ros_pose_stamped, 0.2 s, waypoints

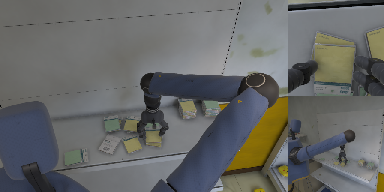R 666 -72 44, 1 -1 -100, -39 92 -1, 63, tips 0 -43 176, 15 42 178, -15 42 178. Base. Camera -138 -337 1082, 69 27 -67, 35 -94 -1
pose: {position: {x: 0.6665, y: -0.0723, z: 0.0444}, orientation: {x: -0.198, y: 0.980, z: -0.006, w: 0.002}}
gripper: {position: 0.0628}
thumb: {thumb_x: 0.0000, thumb_y: -0.0435, thumb_z: 0.1765}
index: {index_x: 0.0152, index_y: 0.0418, index_z: 0.1778}
middle: {middle_x: -0.0152, middle_y: 0.0417, middle_z: 0.1780}
base: {forward: 0.0000, left: 0.0000, turn_left: 0.000}

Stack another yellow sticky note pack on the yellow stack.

pose: {position: {x: 0.6676, y: -0.0730, z: 0.0370}, orientation: {x: -0.198, y: 0.980, z: -0.004, w: 0.001}}
gripper: {position: 0.0631}
thumb: {thumb_x: 0.0000, thumb_y: -0.0438, thumb_z: 0.1765}
